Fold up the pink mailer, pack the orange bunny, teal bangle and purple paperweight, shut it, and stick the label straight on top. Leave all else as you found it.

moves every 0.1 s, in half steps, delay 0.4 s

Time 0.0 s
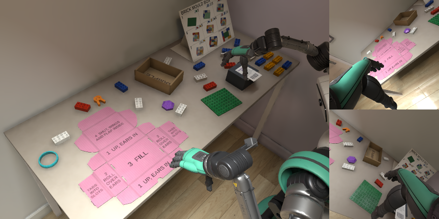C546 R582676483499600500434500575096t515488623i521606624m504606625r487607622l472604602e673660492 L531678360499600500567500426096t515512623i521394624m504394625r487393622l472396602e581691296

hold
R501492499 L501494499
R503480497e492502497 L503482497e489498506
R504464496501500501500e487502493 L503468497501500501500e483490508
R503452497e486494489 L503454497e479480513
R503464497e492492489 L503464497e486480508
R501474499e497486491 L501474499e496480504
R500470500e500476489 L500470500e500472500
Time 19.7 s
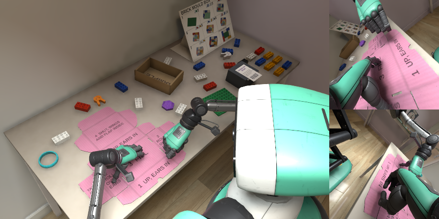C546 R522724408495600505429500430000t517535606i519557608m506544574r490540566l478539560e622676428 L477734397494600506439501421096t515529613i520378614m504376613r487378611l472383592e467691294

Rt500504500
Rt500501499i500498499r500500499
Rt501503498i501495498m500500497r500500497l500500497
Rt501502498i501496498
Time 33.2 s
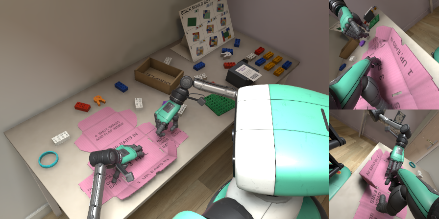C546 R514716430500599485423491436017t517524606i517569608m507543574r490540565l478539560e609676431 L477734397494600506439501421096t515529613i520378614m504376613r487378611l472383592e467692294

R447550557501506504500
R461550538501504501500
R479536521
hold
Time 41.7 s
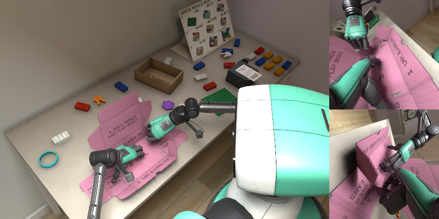C546 R500726431460582541428500431000t518538606i519552608m507545562r490542556l478542551e618679428 L477734396494600506439501421096t514529613i521378614m504376613r487378611l472383592e467692294

hold
hold
hold
hold
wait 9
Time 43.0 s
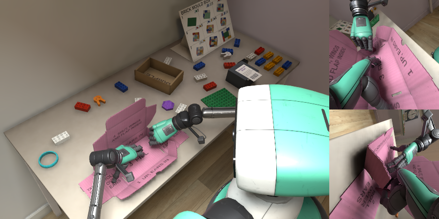C546 R501728430457579543428499430000t516538605i519552608m507545562r490542556l478542551e620680427 L477734396494600506439501421096t514529613i521378614m504376613r487378611l472383592e467692294

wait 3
R494506508494500491500 Lt501493503i500504502
R487492515490500487500
R480478522487500487500
R479476524487500487500 Lt501496502
R486486517t506518488r499501500 Lt501498501i500504502
R493496510 Lt501499501
Lm499504503
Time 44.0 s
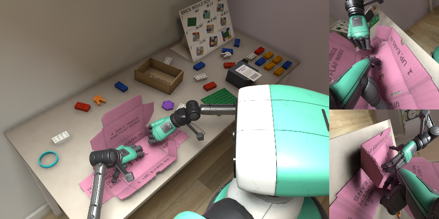C546 R500726431461583540428500430000t516538605i519552608m507545562r490542556l478542551e618679428 L477734396493600505439500421096t514526614i521377613m504375612r487378611l472383592e467692294

Rt504514492i503486490
Rt501505498i501495497 Lt500495502i500504502m500504503
Rt500499500i500501500 Lt500492504i500505503m500504503
Rt500498500
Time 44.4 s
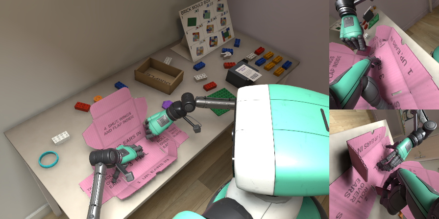C546 R498723433465587536428500430000t516538606i519552608m507545562r490543556l478542551e613678430 L477734396494600505439500421096t515528614i521377613m505375612r487378611l472383592e467691295

Rt501497500i500502500
Rt501497500i500503500 Lt501494503
Rt501494500i499507500m500499502r500499501l500499501 Lt501494503i500504502
Rt501493502i499508500m500499506r500500503l501498504
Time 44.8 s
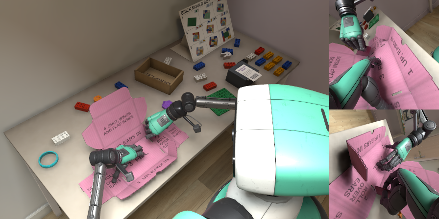C546 R498723433465586536428500430000t515538606i519553608m507545562r489543556l478542551e613678430 L477734396494600505439500421096t515527614i521378613m505375613r487378611l472383592e467692294

Rt501495501r500499504l500499503 Lt501495503
Rm500500506l501498505
R497500503t500497500i499503500m499500506r501497504l500500503
R500478506t500497500i499504500r501498504l500500503
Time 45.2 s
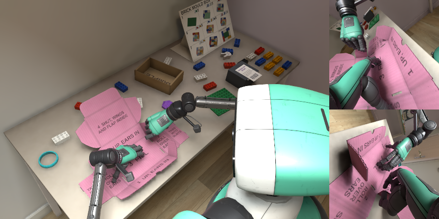C546 R498723433465586536428500430004t516533606i519558608m507545563r490542557l478542551e613678430 L477734396494600505439501421096t514528614i521378614m505376613r487378611l472383592e467692294

R503458509t500497500m500499504l501500502 L499526496t500494503
R507464513496502499500t500496500i500504500m500500502r500500502l501500502 L500502497t500496502i500502501m499503502r500499500l499498498
R513482516493502496500t500498500r500500503l501499502 L496476496t501499501i500500499m500501502r500498499
R520494520483504491500t500497500i500504500r500500502 L475470483t501503498i500498498m500500501l499497497
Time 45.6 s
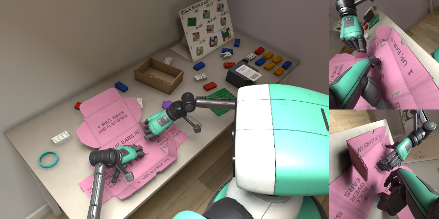C546 R499721433465586536428500430012t517527607i518564608m506544572r490540562l478540557e614678430 L477734397494600506439501421096t515529613i521378614m505376613r487378611l472383592e467692294

R524498521473506490500t500499500 L455480466m500498499r500498499
R527500521468506487500t500497500i499504500 L455506463500500500500r500499499
R528500523466506486500 L465524476i500499500
R534498529466506488500t499497500 L480538488
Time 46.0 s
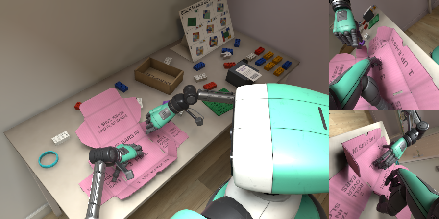C546 R501716437468590531427498432017t517524607i517568608m506544574r491540566l479539559e615675431 L475731395494600503439498421096t515527614i521379613m504377615r487376611l471382591e465690294

R542504534466508488500 L494540497
R553520537472506491500 L501532499
R560542536476506493500 L501528499m499498500
R565566535480506494500e528502492 Lt501496502i500503501m500499500
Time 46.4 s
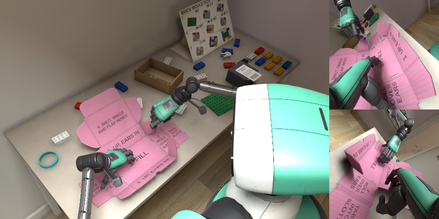C546 R507716440477596512424490436021t517522607i517572608m506544574r491540566l479539559e615674431 L468733389494600503439499421096t515530612i521376612m504376614r487375610l471380589e464689289

R560572530484506496500i500501499 Lt501493504i500504502m500500501
R538548519492504497500 Lt501490506i500506503m500502502
R511520506 Lt501487508i500508505m500504503
Lt501486508
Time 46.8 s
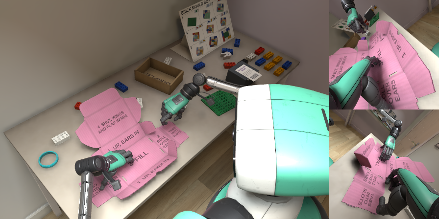C546 R519721446482598494420482443023t516520607i516572608m506544574r491540566l479539559e618674430 L468735390494600506439501421096t514532611i520376612m504375611r487375610l471380589e465690288

hold
Lt501487507i500508504
Lt501489506i500507503m500504502
R497510503 Lt501490506m500503502
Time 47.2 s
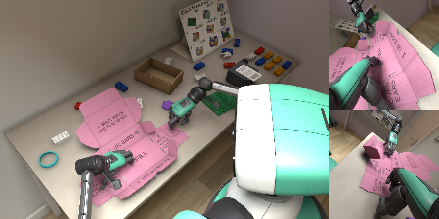C546 R526730449483598489419480445023t516520607i517573607m506544574r491540566l479539559e622675429 L468735390494600505439500421096t514531612i521376612m504374611r487375610l471380589e465690288

R494528500499498499500
R492532497499496499500 Li500506504
R489518494 Lt501489506i500507504
R486506494
R485506490
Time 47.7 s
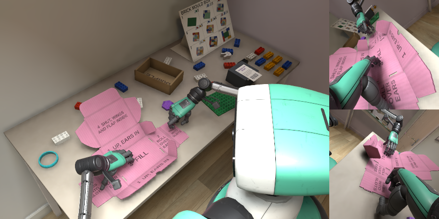C546 R526732449484598489419480445023t516520607i517573607m506544574r491540566l479539559e621676429 L468735390494600505439500421096t514531612i521376612m504374611r487375610l471380589e465690288

R486498491t501500500
R490486496
R492474497i500501500 Lt501490506i500506504
R490470496
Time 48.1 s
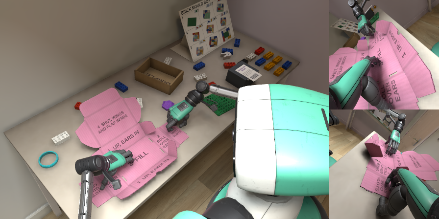C546 R524734448484598489419481444023t516520606i517573607m506544574r491540566l479539559e619677429 L468735390494600505439500421096t514530612i521376612m504374611r487375610l471380589e465690288

R489470491t500499499i500502500
R486472491 Lt501491505i500506503
R485474490t500499499i500502500
R483474489 Lt500492505i500505503
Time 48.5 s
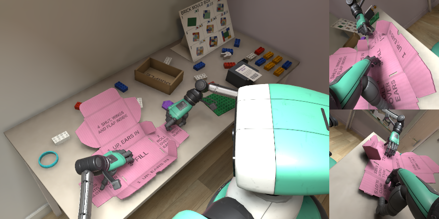C546 R523730447484598489419481444025t516519607i516574607m506544574r491540566l479539559e619677429 L468735390494600505439500421096t515531612i521376612m504374611r487375610l471380589e465690288

R482474487500500500500t500500499
R480476486
R493490496
R511512514
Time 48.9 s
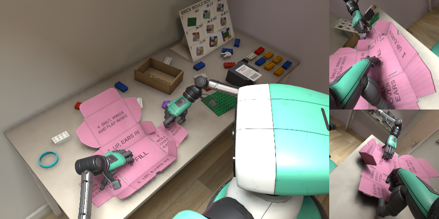C546 R521724445484598489419481444028t516517607i516576607m506544574r491540566l479539559e619675430 L468735390494600505439500421096t515531612i521376612m504374611r487375610l471380589e465690288

R525530529497500503500 Lt501493504i500505502
R528540531493500510500 Lm500502501
R521534524491500511500t500499500 Li500504502
Lt501492505i500505503m500503502
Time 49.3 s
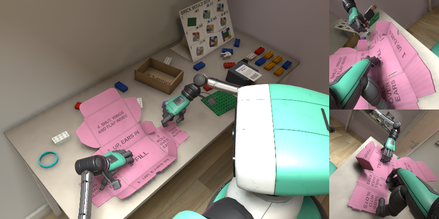C546 R520721444484598489420481444028t516517606i516576607m506544574r491540566l479539559e620674430 L468735390494600505439501421096t514531612i521376612m504373611r487375610l471380589e465690288

R499504504 Lt501490506i500506504
hold
hold
R500514503501500496500t500501500i500499500 Li500506503
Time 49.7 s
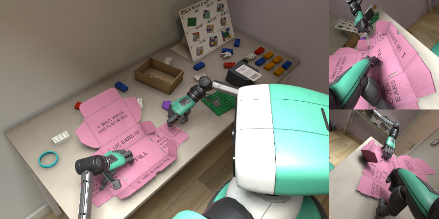C546 R525727448478596485421474445028t516517606i516576607m506544574r491540566l479539559e621676429 L468735390494600505439500421096t514531611i521376612m504374611r487375610l471380589e465690288

R500528503504500493500t500502500i500498500e496498501
R499534504506500492500t500503500e494498503 Lt501491505i500505503
R499530504504500493500t500501500i500499500
R493520499
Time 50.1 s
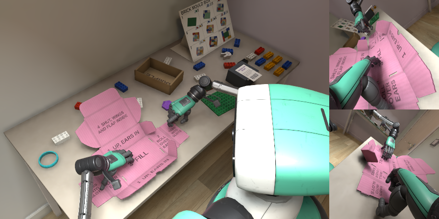C546 R525727448479597485421474445028t516517607i516576607m506544574r491540566l479539559e621676429 L468735390494600505439500421096t515531612i521376612m504374611r487375610l471380589e465690288

R489508494501500499500
R486504491t501500500
R486502491
R489488494
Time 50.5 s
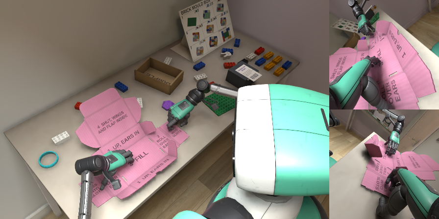C546 R525733449484598488420480444025t516519607i516575607m506544574r491540566l479539559e620677429 L468735390494600505439501421096t515531612i521376612m504374611r487375610l471380589e465690288

R492474497i500501500
R490466496 Lt501492505
R487468490t498499500i499502500
R482472487
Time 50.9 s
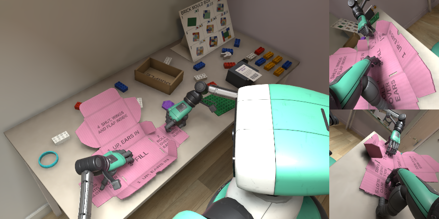C546 R523733447484598489420481444026t517518606i516575607m506544574r491540566l479539559e619677429 L468735390494600505439500421096t515531612i521376612m504374611r487375610l471380589e465690288

R478474483i500501500
R473476481 Lt500492505
R476484484t500501499
R497502503 Lt501493504
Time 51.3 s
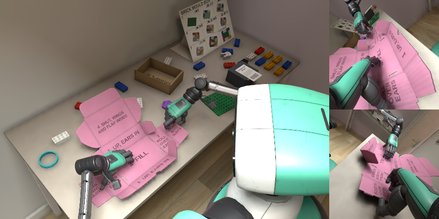C546 R521726445484598489420481444028t516517607i516576607m506544574r491540566l479539559e620676430 L468735390494600505439500421096t515531612i521376612m504374611r487375610l471380589e465690288

R520520523t500502499
R531532534494502506500
R531534534491502511500
R520524523494500508500
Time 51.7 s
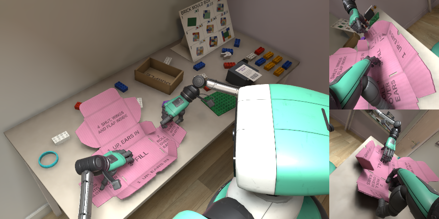C546 R518721442484598489420481444030t516516607i516576607m506544574r491540566l479539559e618675430 L468735390494600505439501421096t514531612i520376612m504374611r487375610l471380589e465690288

R506510509497500503500t500499500
hold
R497502503
R497506503500500500500
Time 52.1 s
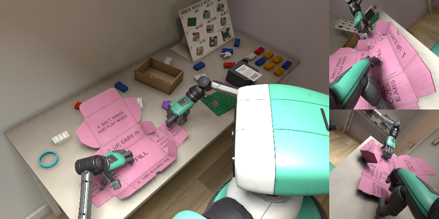C546 R524727448479597486420475445028t516518606i516576607m506544574r491540566l479539559e621676429 L468735390494600505439501421096t515531612i521376612m504374611r487375610l471380589e465690288

R499520501497500503500
R496532499496500504500
R480526486496500504500e489510497
R466506471
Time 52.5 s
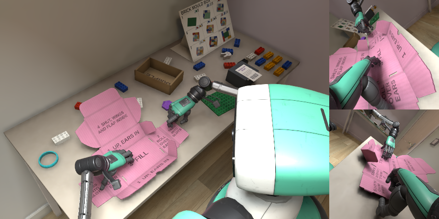C546 R524728448478596485421474445028t516517606i516576607m506544574r491540566l479539559e621677429 L468735390494600505439501421096t515531612i521376612m504374611r487375610l471380589e465690288

R473470467499498504500
R486442466494496508500t500502500i500499500
R489428463489494514500i500498500
R482430459484492521500t501506499i501495499m500500497r499501498l500500498
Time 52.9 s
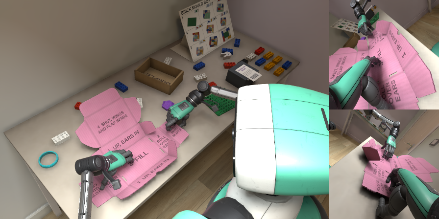C546 R521732445476595483421470446028t516517607i516576607m506544574r491540566l479539559e619679428 L468735390494600505439501421096t515531611i521376612m504374611r487375610l471380589e465690288

R472438457481494524500t501510498i501490497r500500497
R461446454480498522500t502511498i502491497m500500497l501500497
R452456451486500517500t502510498i501492498m500500497r500500497e487512498
R447466449491500511500t502506499m500500497r500500497l501501498e479510501
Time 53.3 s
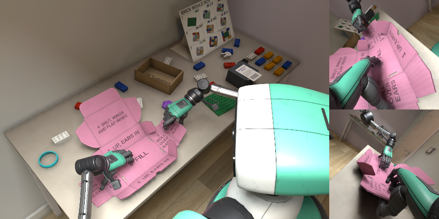C546 R518720437469592477426461445027t515518607i516575607m506544574r491540566l479539559e622677428 L468735390494600505439501421096t515531611i520376612m504374611r487375610l471380589e465690288

R440482444t502498501i499506503m500499503r499501503l500500503e469514503
R438494443m500498504e462516501
R440510444499500501500t502498501m500498505e460520497
R443518450496500504500m500500501r500500502e460526491
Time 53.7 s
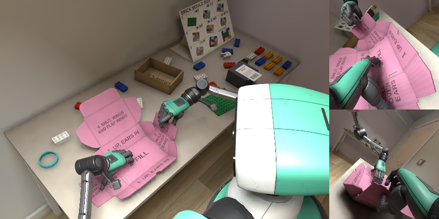C546 R510708427457584467434446449016t515524605i518565604m506545571r490540562l479539556e622679427 L468735390494600505439501421096t515531611i521376612m504374611r487375610l471380589e465690288

R452526460490500513500e469538480
R469524474484502518500e485542473
R504496507493504507500e514506494
R535466536507508490500t500499499
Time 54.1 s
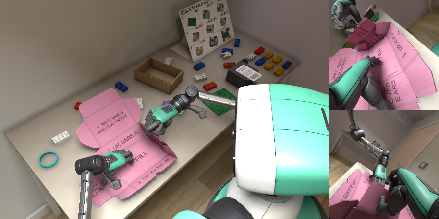C546 R496707413455582465435443450021t517522607i517572607m506543575r490541566l479539559e612684426 L468735390494600505439501421096t515531612i521376612m504374611r487375610l471380589e465690288

R546450544514512483500
R545454534513516482500t499498499i499502500
R539456523512520480500t499498500
R535460516509526480500t499497500i500503500
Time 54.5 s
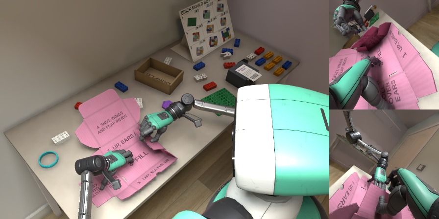C546 R495707412450578462438437454021t518522607i517572607m506544574r490540566l479539559e611688424 L468735390494600505439501421096t514531611i521376612m504374611r487375610l471380589e465690288

R530464507507530482500t499497500i500503500
R525470500507528485500
R514482500504518490500t500499500
hold
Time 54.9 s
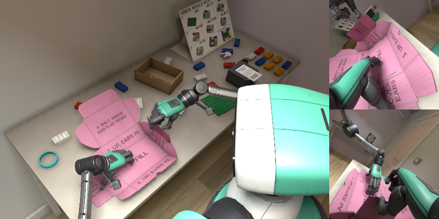C546 R505697419457587476424451457024t517519606i516573607m506544574r490540566l479539559e622675429 L468735390494600505439501421096t515531612i521376612m504374611r487375610l471380589e465690288

R497502503
hold
hold
Rt501499504i499503506m500500504r500500501
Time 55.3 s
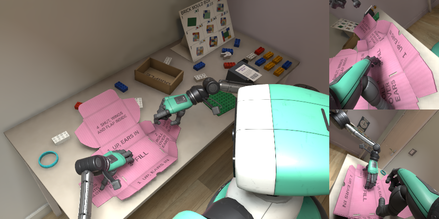C546 R510692419462591487414459469028t516517606i517576607m506544574r490540566l479539559e631664430 L468735390494600505439501421096t514531612i520376612m504374611r487375610l471380589e465690288

Rt502492512i500513514m499503520r500498512l501498505
Rt499481516i502523516m498525542r499508537l501500525
Rt497474513i503525510m498548545r495543554l497523546
Rt499479506i505516503m499558530r498566542l491557541
Rm500535512r499552520l491559521
Rt500496499m500519500l494545497
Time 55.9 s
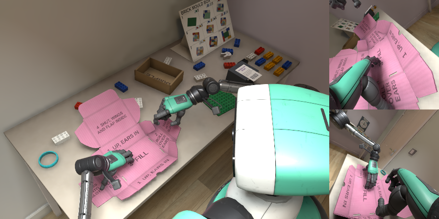C546 R510692419462591486414459469036t518513614i516585618m505544586r490538573l479538562e631664430 L468735390494600505439501421096t515531612i521376612m504374611r487375610l471380589e465690288

Rm500508499r500512498l501514495
Rl501509495
hold
Rl500504498
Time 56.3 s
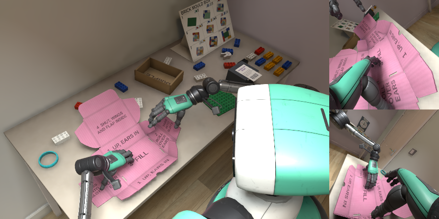C546 R510692419462591486414459469096t516489624i520605624m504598626r487595623l472585610e631664430 L468735390494600505439501421096t515531612i521376612m504374611r487375610l471380589e465690288

hold
hold
hold
hold
